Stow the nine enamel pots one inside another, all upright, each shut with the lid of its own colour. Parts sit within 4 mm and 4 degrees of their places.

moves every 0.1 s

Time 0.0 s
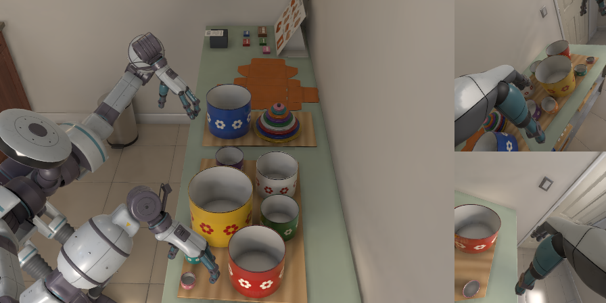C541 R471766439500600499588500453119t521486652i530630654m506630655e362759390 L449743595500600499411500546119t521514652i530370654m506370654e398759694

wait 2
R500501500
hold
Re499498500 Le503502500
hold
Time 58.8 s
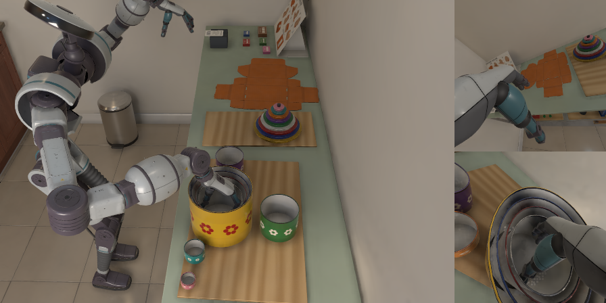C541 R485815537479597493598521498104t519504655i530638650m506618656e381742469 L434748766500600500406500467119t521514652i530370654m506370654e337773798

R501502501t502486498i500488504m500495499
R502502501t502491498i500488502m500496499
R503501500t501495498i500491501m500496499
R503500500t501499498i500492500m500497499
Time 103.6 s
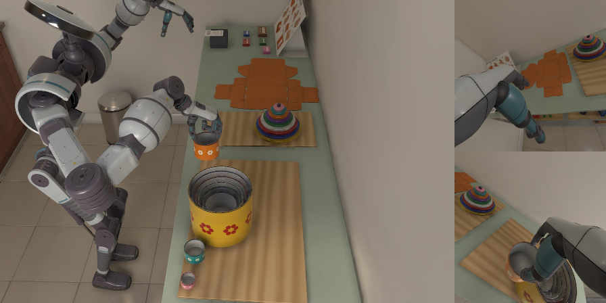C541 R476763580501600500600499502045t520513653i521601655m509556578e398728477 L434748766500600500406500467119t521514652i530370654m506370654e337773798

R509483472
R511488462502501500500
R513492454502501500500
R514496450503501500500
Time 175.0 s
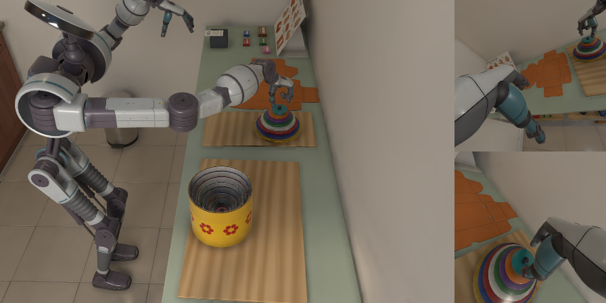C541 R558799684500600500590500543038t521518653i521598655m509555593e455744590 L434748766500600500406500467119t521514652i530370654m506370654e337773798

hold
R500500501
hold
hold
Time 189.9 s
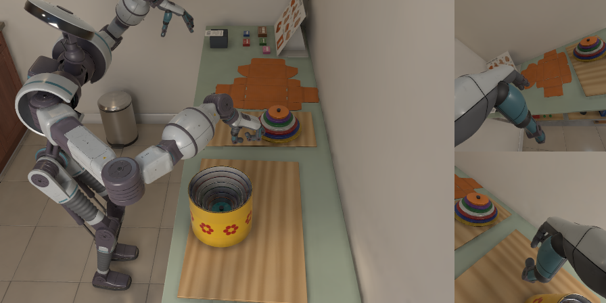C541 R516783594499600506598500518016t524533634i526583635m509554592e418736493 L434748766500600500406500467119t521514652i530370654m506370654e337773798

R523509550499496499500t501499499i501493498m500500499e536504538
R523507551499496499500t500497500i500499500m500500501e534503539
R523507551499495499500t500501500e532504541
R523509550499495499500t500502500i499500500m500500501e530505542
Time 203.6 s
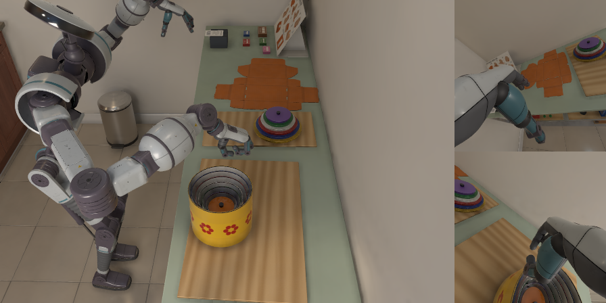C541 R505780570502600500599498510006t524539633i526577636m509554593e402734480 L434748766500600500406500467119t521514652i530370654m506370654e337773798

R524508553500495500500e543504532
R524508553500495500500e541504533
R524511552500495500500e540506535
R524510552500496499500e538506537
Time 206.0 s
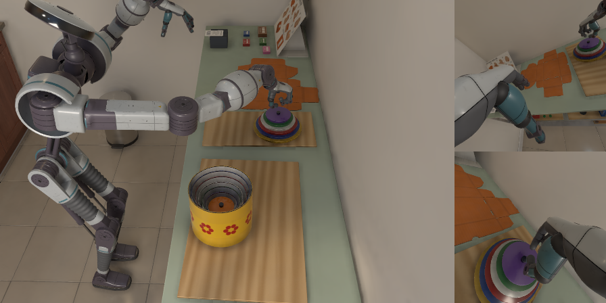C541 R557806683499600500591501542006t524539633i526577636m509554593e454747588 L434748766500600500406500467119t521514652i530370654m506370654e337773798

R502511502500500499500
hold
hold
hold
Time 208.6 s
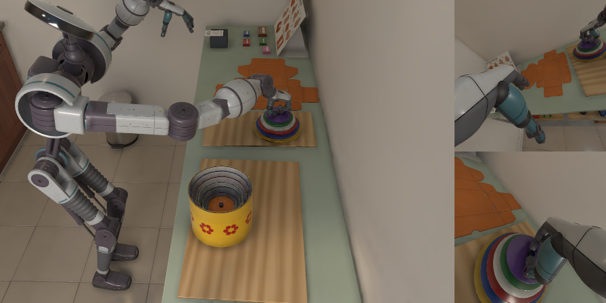C541 R556816682500600500590500543006t524536633i527573635m509554593e454753588 L434748766500600500406500467119t521514652i530370654m506370654e337773798

Rt501512495i502490495
Rm500500496
R500499500t501512496i502489496m500500496
R500494500m500500496
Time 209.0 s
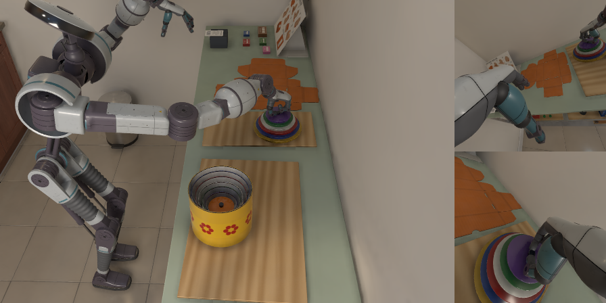C541 R556817682501600500590500543004t524538632i527571634m509554587e454753588 L434748766500600500406500467119t521514652i530370654m506370654e337773798

R500488500i502489495m500500496e501490499
R500482500m500500496e502487499
R500480500500499500500e502488499
R499483500m500500496
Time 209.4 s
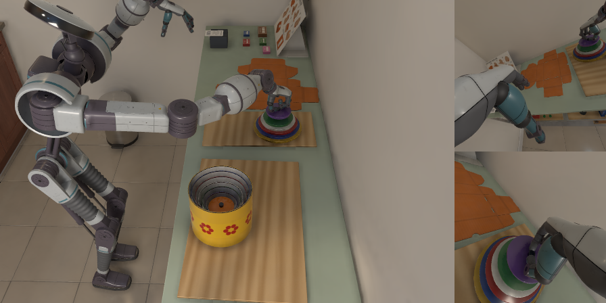C541 R556810682501600500590500543003t523538633i527571635m509554582e454749587 L434748766500600500406500467119t521514652i530370654m506370654e337773798

R500488500
R500494500
Rt502512495m500502499
hold
hold
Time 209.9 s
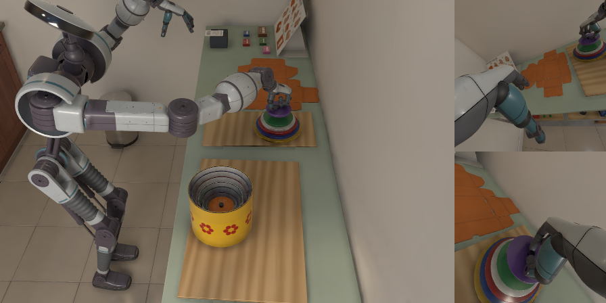C541 R556807682500600500590500543004t523538633i527571635m509555579e454748586 L434748766500600500406500467119t521514652i530370654m506370654e337773798

R499492498
R497485493500501500500
R493480484500502500500
R489481476500502501500
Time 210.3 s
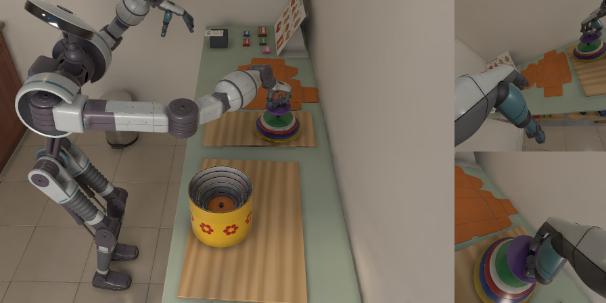C541 R555803680501600500591499542004t523538633i527571635m509556579e455745582 L434748767500600500406500467119t521514652i530370654m506370654e337773798

R485482466500503501500e499489455
R481483459500503501500e497489447
R479484453500504500500e494491443
R478486451500504501500e491493444
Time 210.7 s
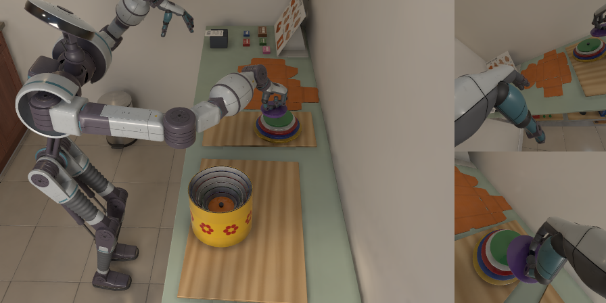C541 R549796666501600500592499539004t523538633i527571635m509556579e454742561 L434748766500600500406500467119t521514652i530370654m506370654e337774798

R477488451500504501500e488494446
R477490451500504501500e486495448
R477490451500504501500e483495449
R477491450500504502500e481495451
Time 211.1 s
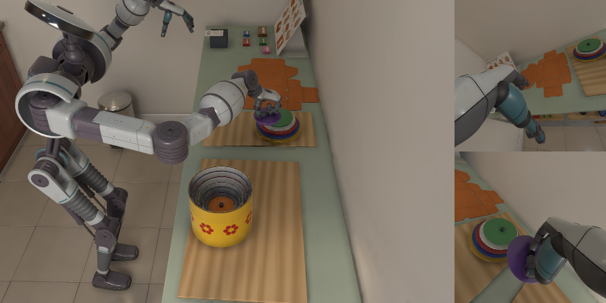C541 R539791644502600500595498532004t523538633i527571635m509556579e448740539 L434748766500600500406500467119t521514652i530370654m506370654e337774798

R477491450500504502500e480495453
R477491450500505501500e478495454
R477492450500505501500e476496455
R477491451500504501500e474495457
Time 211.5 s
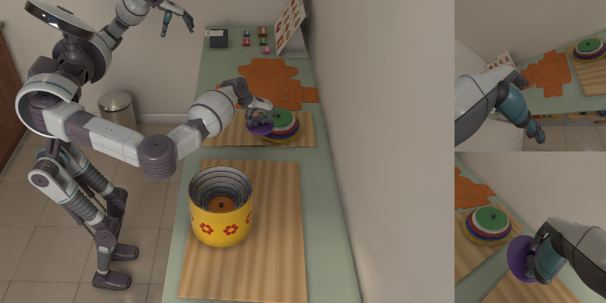C541 R530787623502600501597498526004t523538633i527571635m509556579e439738519 L434748766500600500406500467119t521514652i530370654m506370654e337774798

R477491450500504501500e472495458
R477491450500504501500e471495460
R477492450500504501500e469495461
R477492451500504501500e468495464
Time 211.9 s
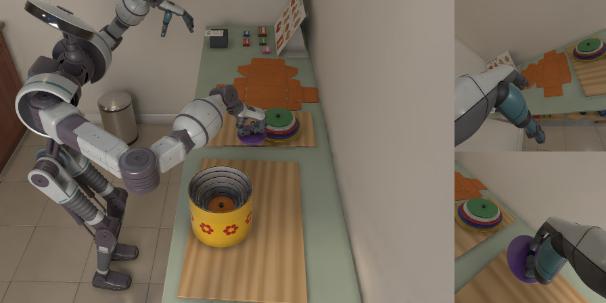C541 R521784606502600501598498521004t523538633i527571635m509556579e427736502 L434748766500600500406500467119t521514652i530370654m506370654e337774798

R478491450500504501500e466495465
R477491450500504501500e464495466
R477492450500505501500e463496467
R477491451500505501500e462495469
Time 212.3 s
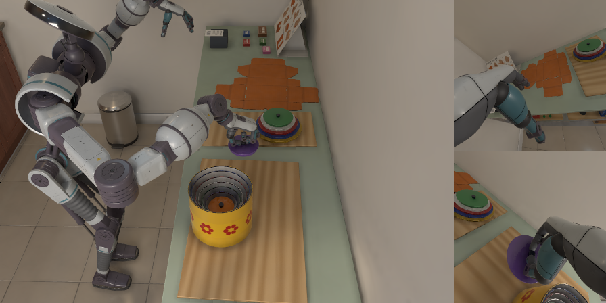C541 R511780583502600501599497514004t523538633i527571635m509556579e412734487 L434748766500600500406500467119t521514652i530370654m506370654e337773798

R478492451499504501500e461496471
R478491451499504500500e459496473
R478493451500504500500e458497475
R478495453500504501500e457498476
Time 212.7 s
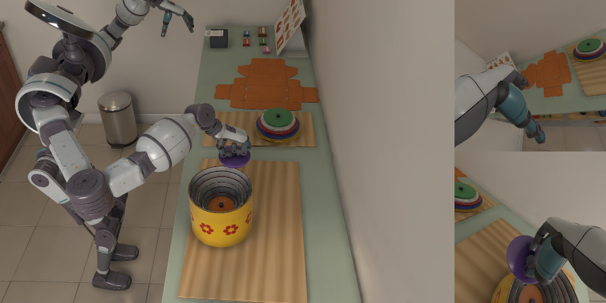C541 R502777562503600501600497508004t523538633i527571635m509556579e395733475 L434748766500600500406500467119t521514652i530370654m506370654e337773798

R480498456500504501500e461498480
R482499460500504500500
R484503465500503500500
R486503470500503500500
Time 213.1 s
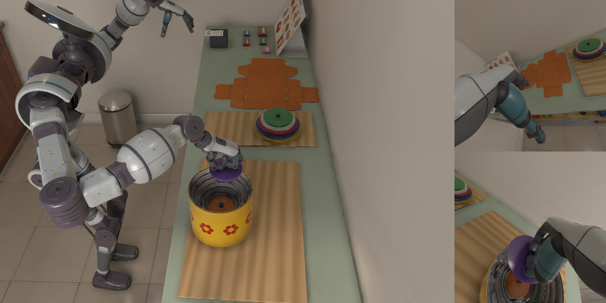C541 R494777545503600501600497503004t523538633i527571635m509556579e380733468 L434748766500600500406500467119t521514652i530370654m506370654e337774798

R488507476
R491510480500502501500t503512496m500500499
R494515486
R496520490
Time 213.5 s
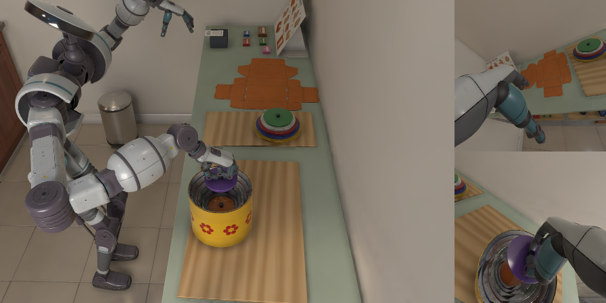C541 R490781537502600501600498500004t524539633i527571635m509556579e371734465 L434748766500600500406500467119t521514652i530370654m506370654e337773798

R498530496
R499538498499501500500e497506499
R500542500
R500538500
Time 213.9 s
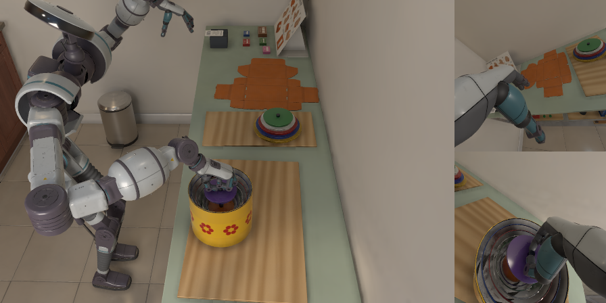C541 R490795536502600500600498500004t524539633i527571635m509556578e370737465 L434748766500600500406500467119t521514652i530370654m506370654e337773798

R500531501
R500520500
R500509500
hold
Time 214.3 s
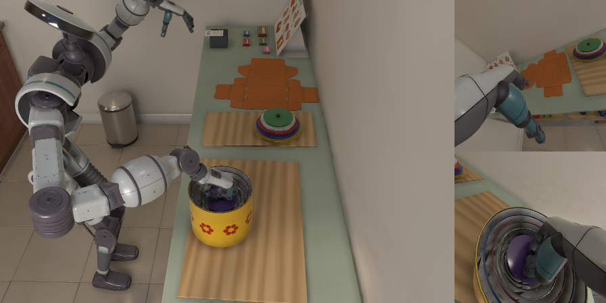C541 R490805536502600500600498500004t524539633i527571635m509556578e371740465 L434748766500600500406500467119t521514652i530370654m506370654e337773798

hold
hold
hold
R499503500
R499507499499500500500
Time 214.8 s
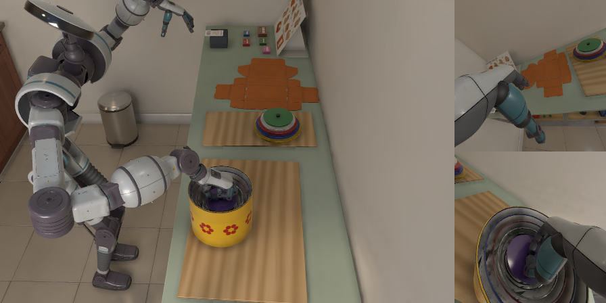C541 R490805536502600500600498500004t524539633i527571635m509556578e371740465 L434748766500600500406500467119t521514652i530370654m506370654e337773798

R499509499
R500509500
R500510500
R500509500
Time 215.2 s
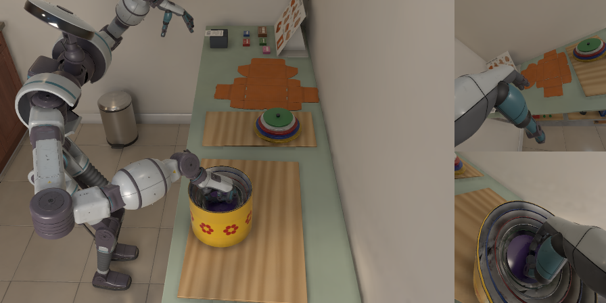C541 R490810535502600499600498500004t524539633i527571635m509556578e371741465 L434748766500600500406500467119t521514652i530370654m506370654e337773798

R500505500
hold
hold
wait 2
Rt501506498i501494497
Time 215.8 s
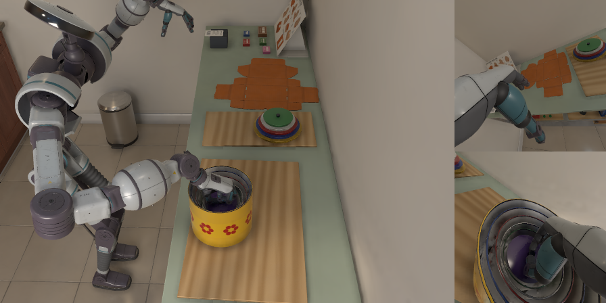C541 R490810535502600499600498500004t524538633i527571635m509556578e371741465 L434748766500600500406500467119t521514652i530370654m506370654e337773798

R500497500t499500500i500499500
R500487500t500499500i500501500
R500475500
R500459500t501500499i500501499e499486499
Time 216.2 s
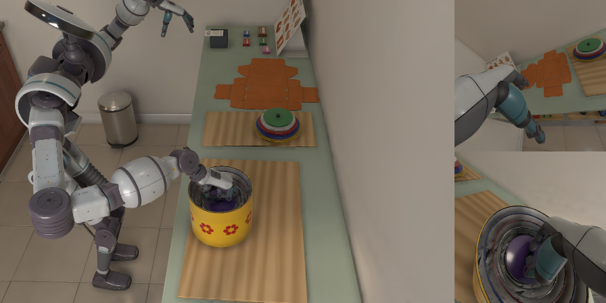C541 R490804535502600499600498500007t524537634i527573635m509556578e371740465 L434748766500600500406500467119t521514652i530370654m506370654e337773798

R500450501t501499500i500501500m500500501
R501448501t500496500i499507500m500499507
R501455503500499501500t500497500i499507500m500498509
R504466509t500499500i499506500m500498509
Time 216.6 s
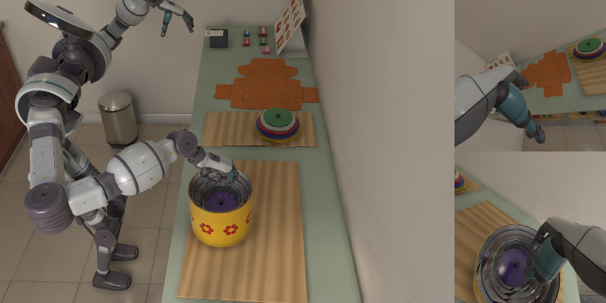C541 R490783536503600499600497500012t524534633i526579635m509554586e371735465 L434748766500600500406500467119t521514652i530370654m506370654e337773798

R509476517500498501500t500502500m500500507
R514487528500498501500m500501505e529495510
R518491537500497500500m500501504e535496513
R521497546500496500500e542498517
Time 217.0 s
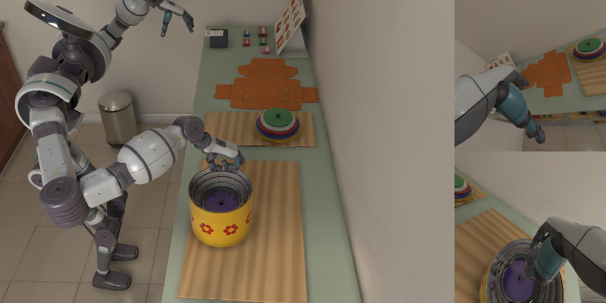C541 R496778549502600500600498504011t524536633i526580635m509554592e381733469 L434748766500600500406500467119t521514652i530370654m506370654e337773798

R523502550500495500500e547501522
R525505552500496500500e548503525
R525507552500496500500e546504527
R524509552500495500500e544504528
